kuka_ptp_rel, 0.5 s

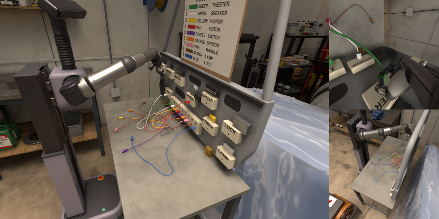R joints 112 -7 69 47 -73 -55 -58, 643 137 297, 66 -31 -68, -1 91 -42, 4, tips 15 27 91, 15 49 92, 6 38 52, -8 35 47. Torso joints 807. Base. Camera 177 -978 673, 34 81 -48, 93 -37 3

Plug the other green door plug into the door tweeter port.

PTP_REL {A1 -1.43, A2 -1.92, A3 0.42, A4 -4.97, A5 0.87, A6 -0.79, A7 -3.11}
GRIP(0.0)
